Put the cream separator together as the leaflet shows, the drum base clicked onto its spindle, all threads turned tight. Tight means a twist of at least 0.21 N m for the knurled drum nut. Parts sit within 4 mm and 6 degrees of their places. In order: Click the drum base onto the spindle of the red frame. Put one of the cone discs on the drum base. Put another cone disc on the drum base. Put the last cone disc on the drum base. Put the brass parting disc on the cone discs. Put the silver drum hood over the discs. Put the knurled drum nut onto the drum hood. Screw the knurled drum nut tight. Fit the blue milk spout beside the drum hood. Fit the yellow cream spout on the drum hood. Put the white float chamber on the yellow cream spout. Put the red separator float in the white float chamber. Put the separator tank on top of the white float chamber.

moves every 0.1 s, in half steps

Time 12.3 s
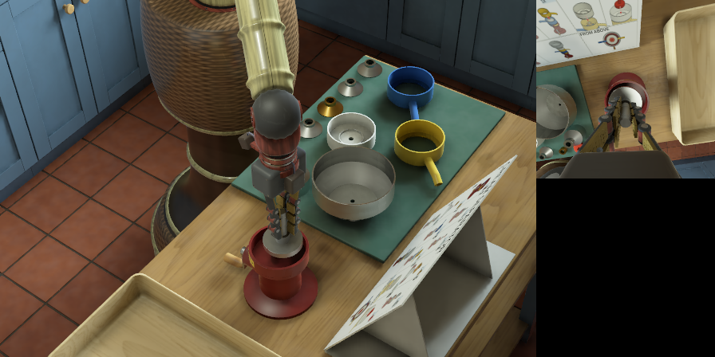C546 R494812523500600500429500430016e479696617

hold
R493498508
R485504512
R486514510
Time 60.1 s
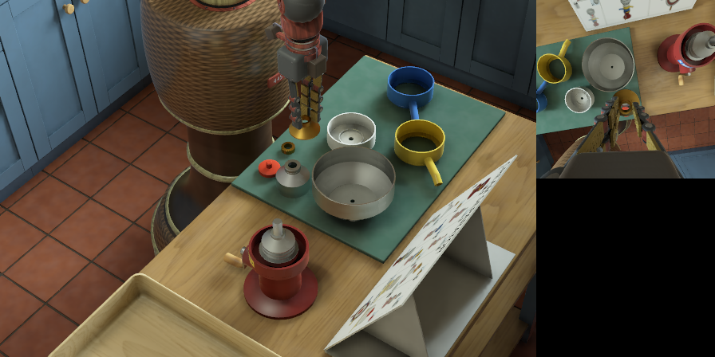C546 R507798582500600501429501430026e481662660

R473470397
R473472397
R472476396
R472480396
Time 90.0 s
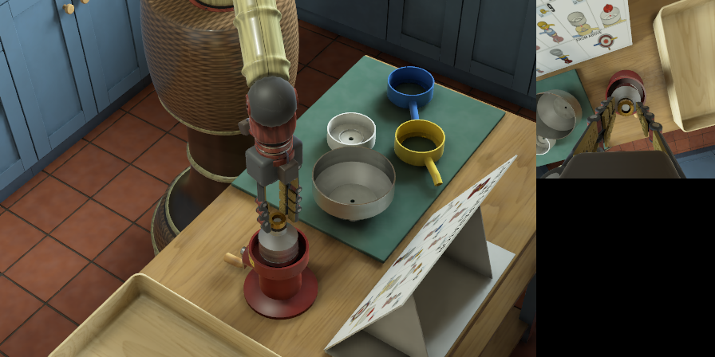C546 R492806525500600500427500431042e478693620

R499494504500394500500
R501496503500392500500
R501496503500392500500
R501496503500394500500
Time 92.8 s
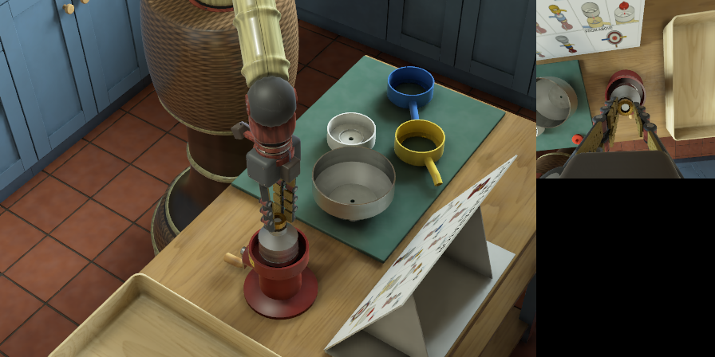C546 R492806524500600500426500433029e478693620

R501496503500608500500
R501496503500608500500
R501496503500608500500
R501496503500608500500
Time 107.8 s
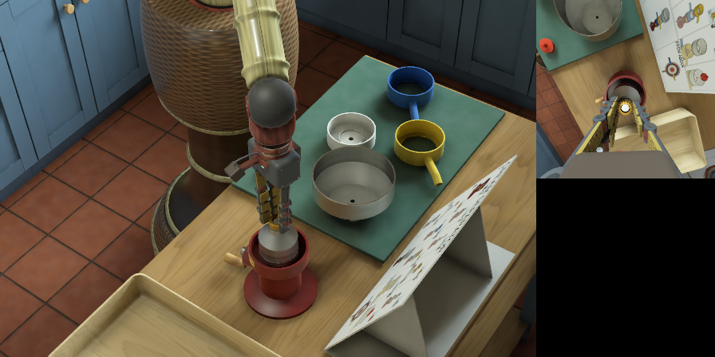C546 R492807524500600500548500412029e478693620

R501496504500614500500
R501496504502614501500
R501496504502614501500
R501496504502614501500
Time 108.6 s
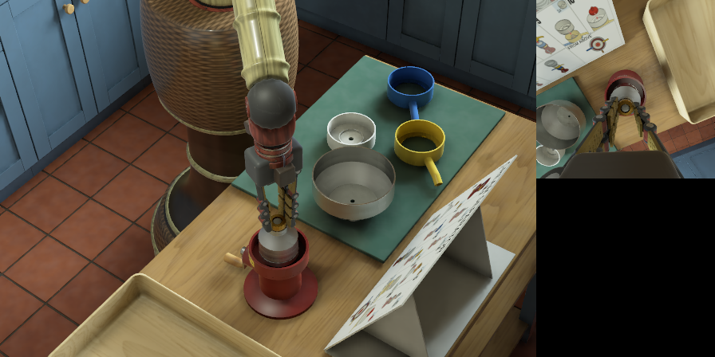C546 R492807525500600500408500461029e478694619

R501494503500614500500
R501494503500614500500
R501494503500614500500
R501494503500614500500
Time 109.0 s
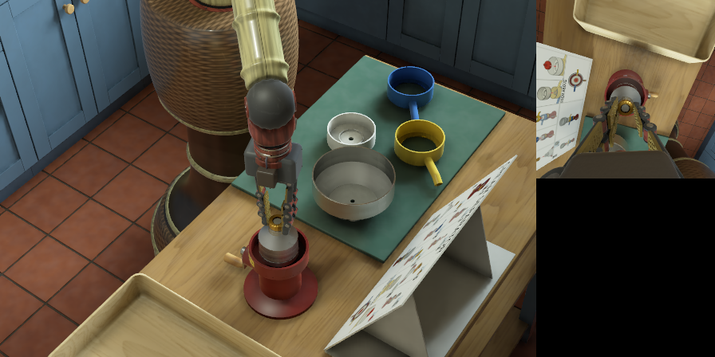C546 R492807525500600500409500542029e478694619

R501494503499614502500
R501494503499614502500
R502494501500614500500
R500494500500616500500
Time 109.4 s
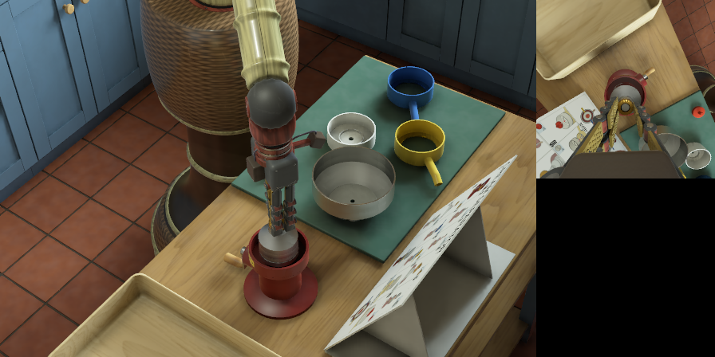C546 R493807525501600500469500595029e478694619

R497494501499616502500
R497494501499618502500
R499496504500620500500
R499496502500612500500
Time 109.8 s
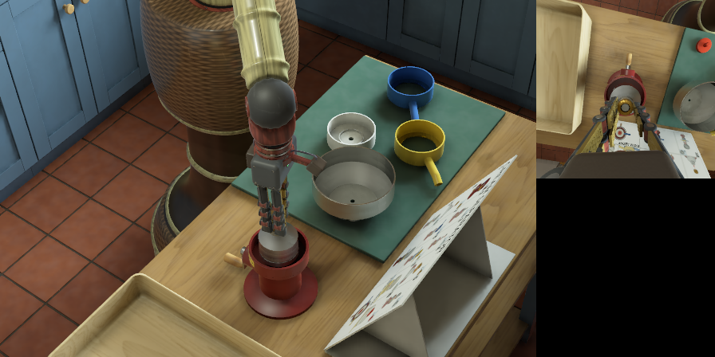C546 R493807524501600500549500587029e478694620

R497496503500572500500
hold
hold
hold
R499496504501504503512
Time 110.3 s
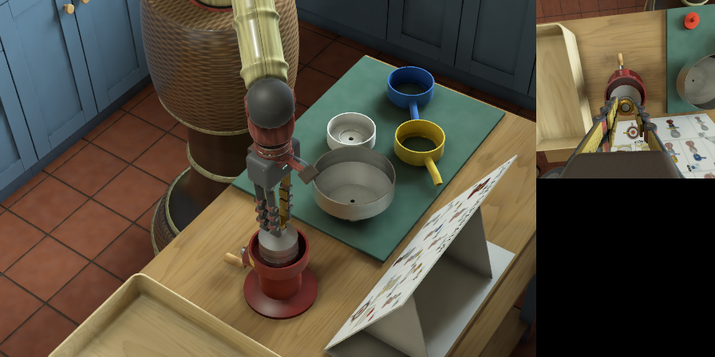C546 R492807524501600499565500576030e478693620

hold
hold
R498496506500504500500
hold
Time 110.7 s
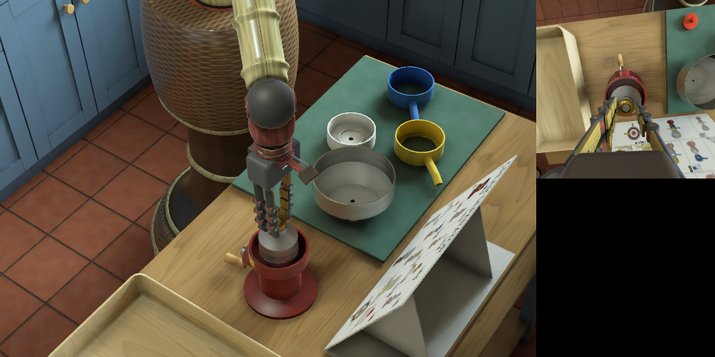C546 R492807525500600500566500575038e478694620

R501496503
R503488503500498500500
R504470506500492500500
R510452519500484500540
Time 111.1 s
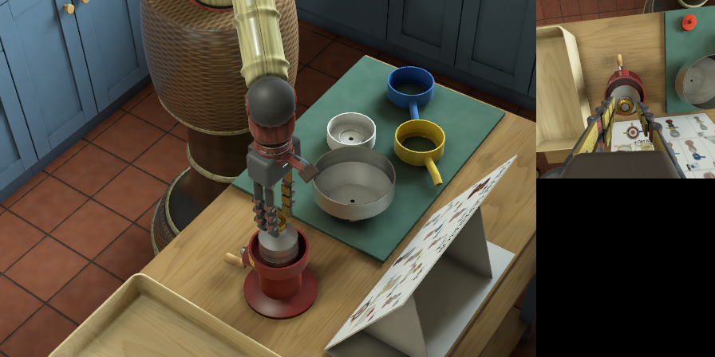C546 R493805525500600500565499576042e478693620

R520438539498474499540
R534440565500468500540
R546448585499464502540
R553466596499460502540
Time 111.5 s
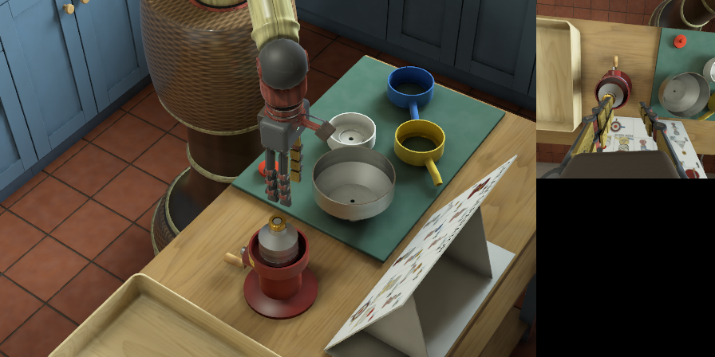C546 R499794536500600499547501588055e480681631

R556480599500460500540
R557492601503460499540
R557498601503460499540
R556502603502462501540
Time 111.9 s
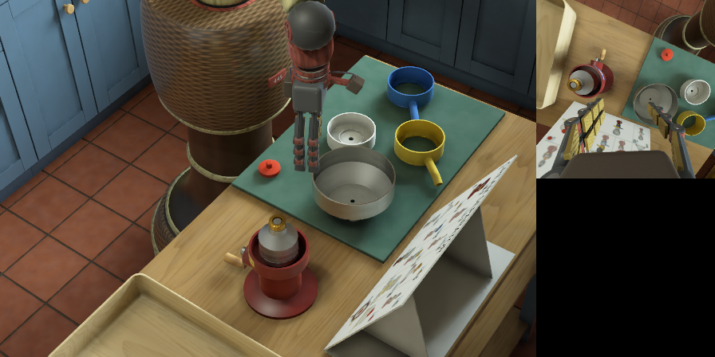C546 R511792557500600499519501598090e484671645

R556504603502462501540
R556510603502460501533
R555514601503460499500
R555518601503460499500
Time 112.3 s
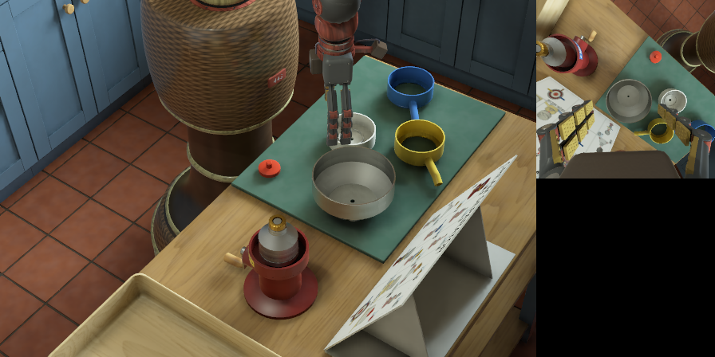C546 R523795578499600499490501599125e488665657

R555518601501462498500
R555522601500462500500
R556522599502462501500
R554526598503460499500
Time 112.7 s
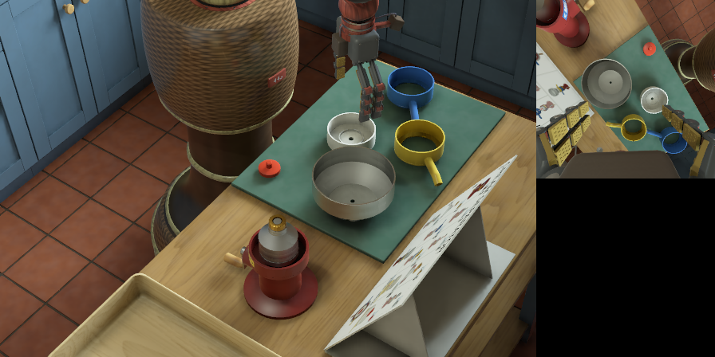C546 R535800599499600498462501592132e492663667

R555528596503460499500
R552532597503462499500
R553534596503462499500
R551536593503462499500
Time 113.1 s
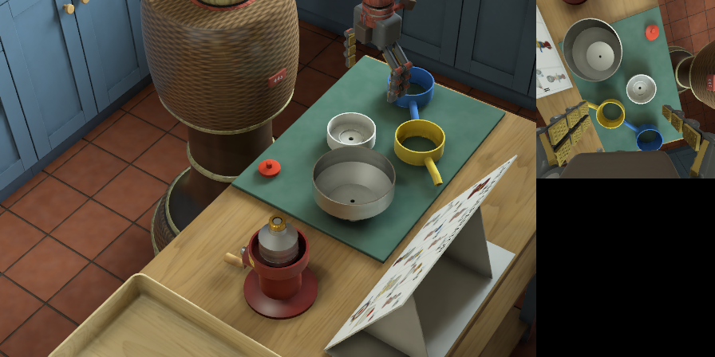C546 R547807620499600499437500577132e497663674

R551538593501460498500
R551540593501460498500
R550544590503462499500
R551548589503462499500
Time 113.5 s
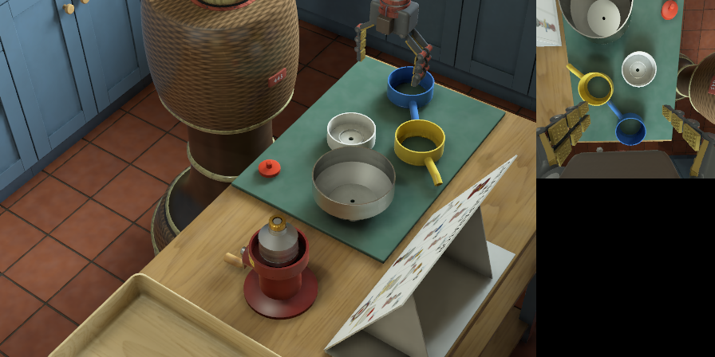C546 R559816639499600498417500556132e505666679

R549552588503462497500
R548556585503462497500
R545560580501460498500
R541566574501462498500
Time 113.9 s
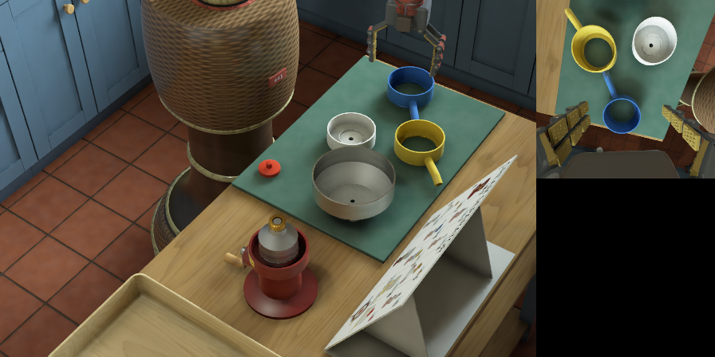C546 R569828657499600498404500529132e517672684

R534568565503466499500
R525560547503472497500
R515546529503480497500
R508526513501490496500
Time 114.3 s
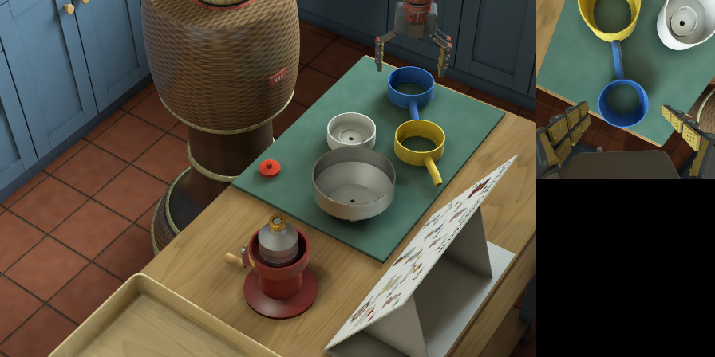C546 R575841668499600499400499508132e527680686

R503510503501496498500
hold
hold
hold
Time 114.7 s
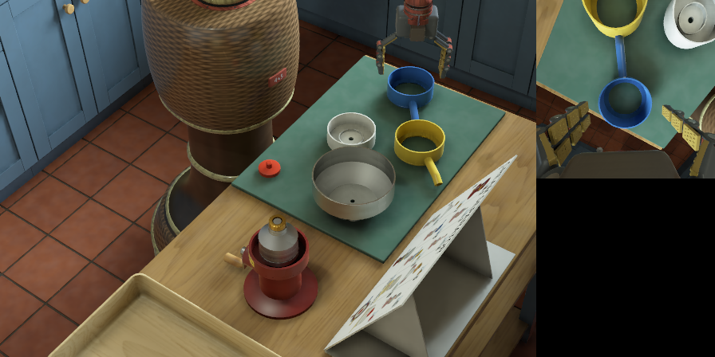C546 R576843669500600499400500506132e528681686

hold
hold
R494498498
R495498496
hold
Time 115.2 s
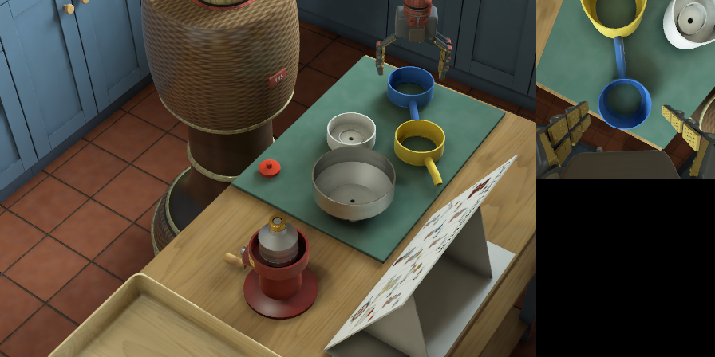C546 R575843668500600500400500507132e528681685

hold
hold
R498508499
R501522498
R499538497
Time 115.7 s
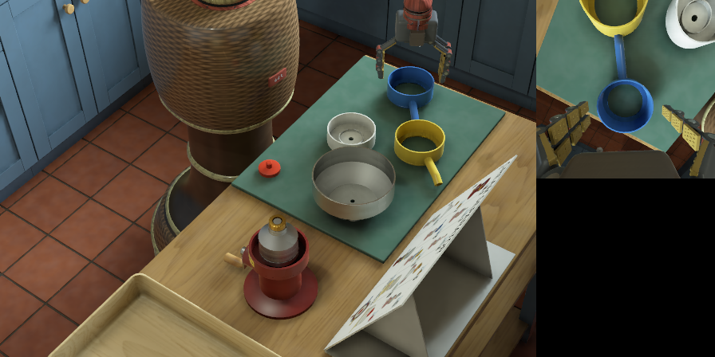C546 R576846668500600500400500507132e530683685

R501544498
R497540501
R497526501501500498474
R496512501
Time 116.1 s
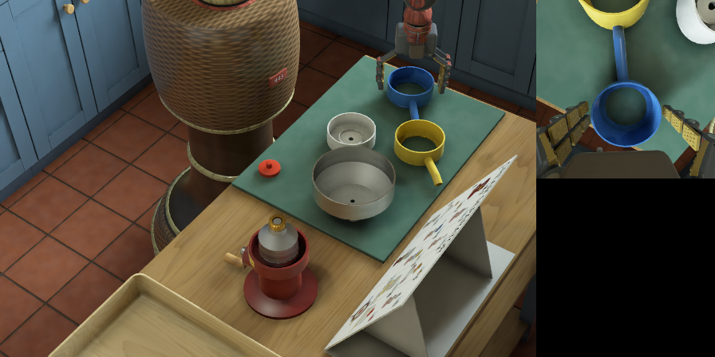C546 R576854668500600500400500507132e535690683

R496504499
hold
R497498501
hold
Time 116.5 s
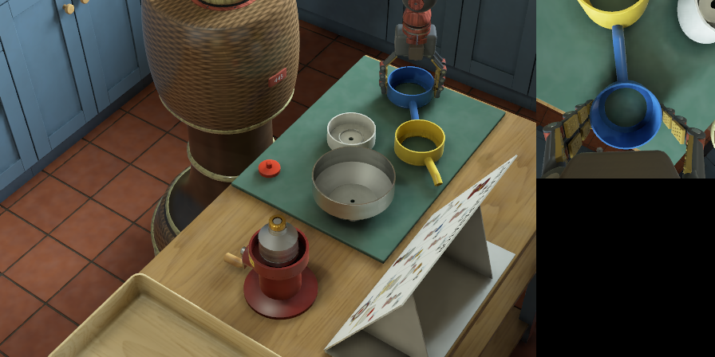C546 R576855668500600500400500507111e535690683

hold
hold
hold
R498478499
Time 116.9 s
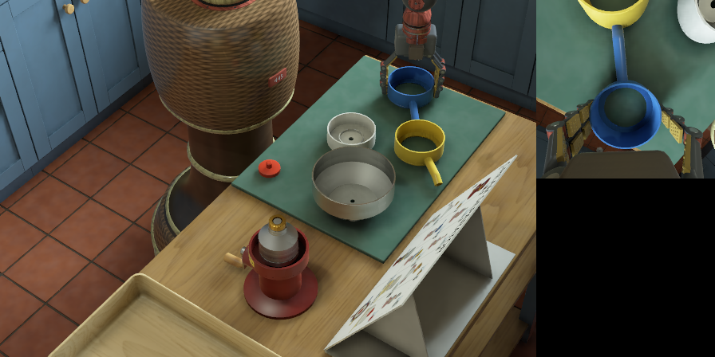C546 R576855668500600500400500507111e535690683

R498454499
R498424499500492500500
R493404495500482500500
R489394483500472500500
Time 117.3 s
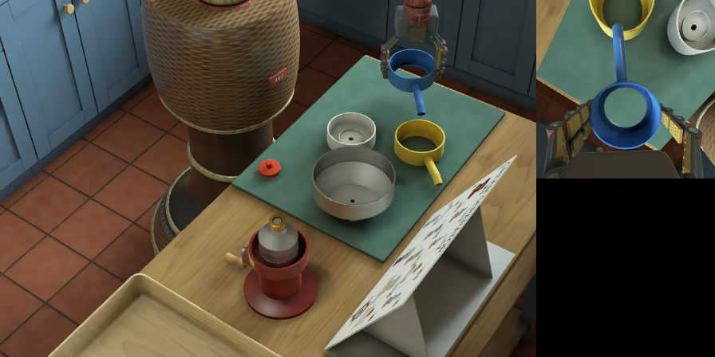C546 R575839667501600500400501498111e527680685

R483394470500466500500
R477400458499462502500
R470406449499460502500
R465412438499460502500
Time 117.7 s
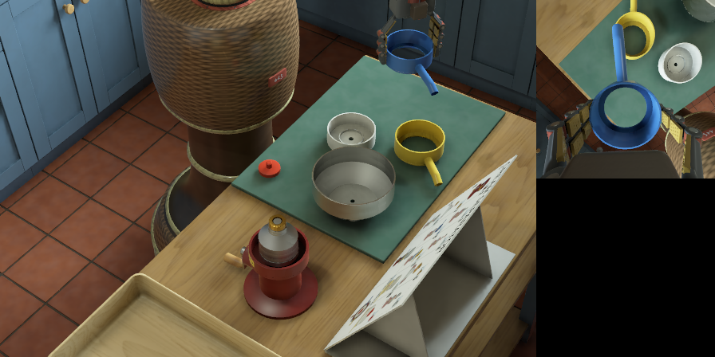C546 R570819658501600500405501470111e513668686

R461416433500460500500
R456422427499460502500
R453428424499460502500
R452434421499462502500
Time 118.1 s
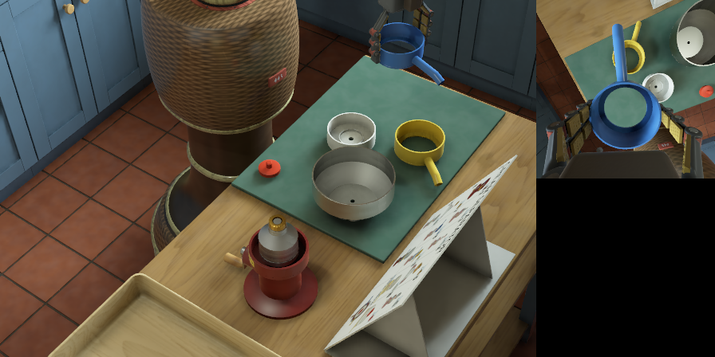C546 R561803643501600501417501444111e500661685

R453438419499462502500
R450442416497460501500
R448446413497460501500
R446450413497460501500
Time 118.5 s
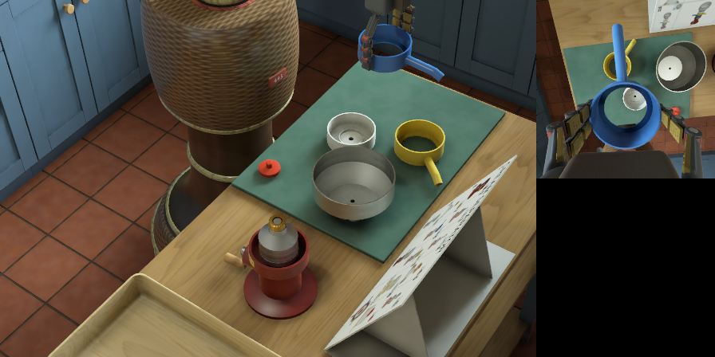C546 R551792626501600500437501423111e492658682

R447452411497460501500
R446456408500460500500
R446460408500460500500
R444464408497462501500
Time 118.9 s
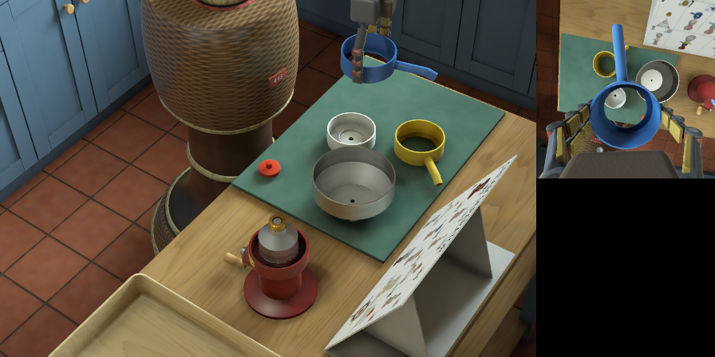C546 R539783604501600501465501406111e487657676

R444466408497462501500
R445468406497460501500
R445472406498460499500
R443478405498460499500
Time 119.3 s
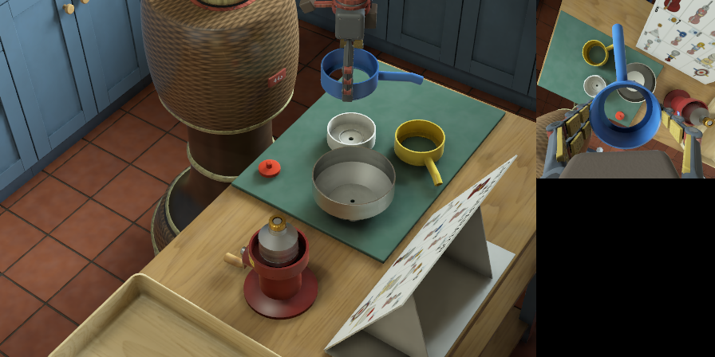C546 R529778587501600501490501401111e486658669

R443482405497462501500
R442486407497462501500
R444490408497462501500
R443494405498460499500
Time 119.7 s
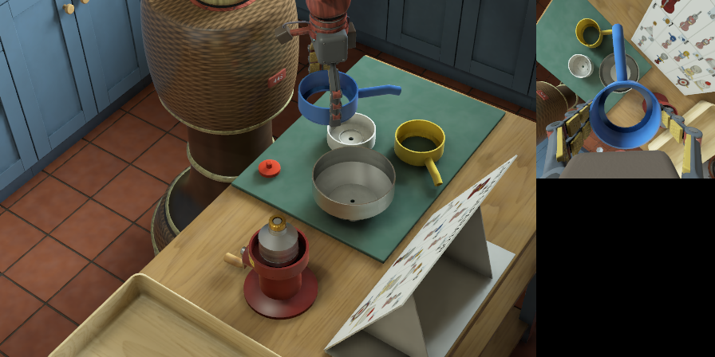C546 R517776567500600501519501402111e484662658

R444500408498460499500
R444508408498462499500
R446514408497462501500
R447524411497462501500
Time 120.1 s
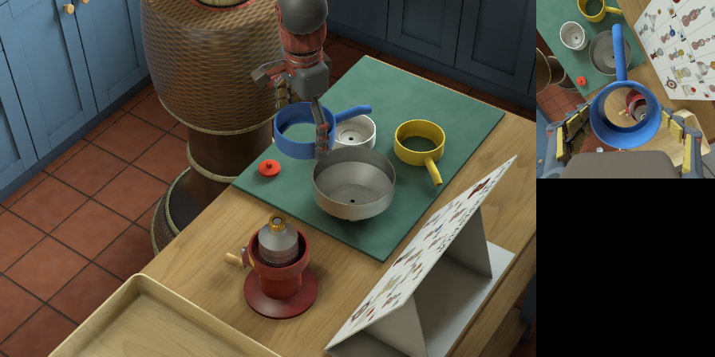C546 R505779547500600502546501411111e481670643

R448532413496460499500
R452546421496460499500
R456558429496462499500
R465568443497464501500
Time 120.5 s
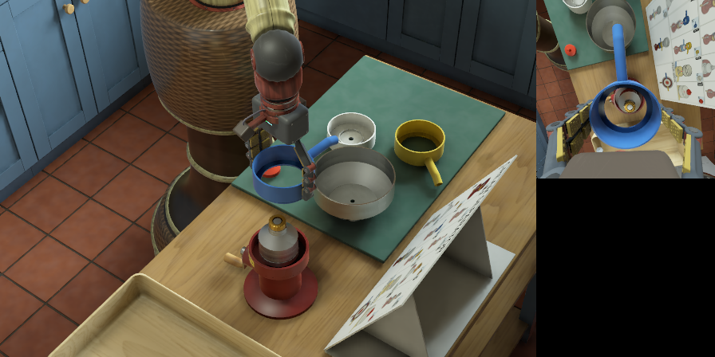C546 R495790530501600501570500428111e478682629

R475570457497468501500
R485558476497476501500
R491538488498484499500
R498516499498492499500
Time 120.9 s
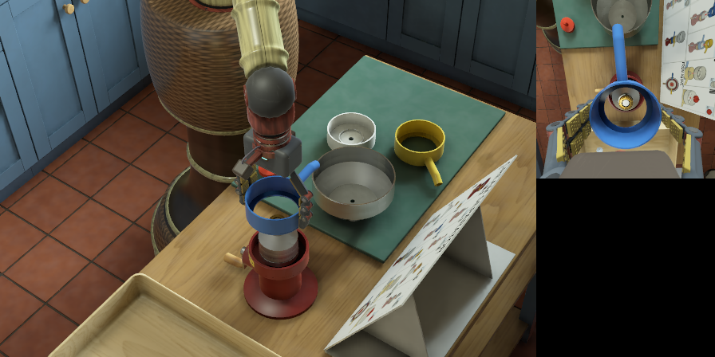C546 R492801524500600501580500441111e477691621

hold
hold
hold
hold
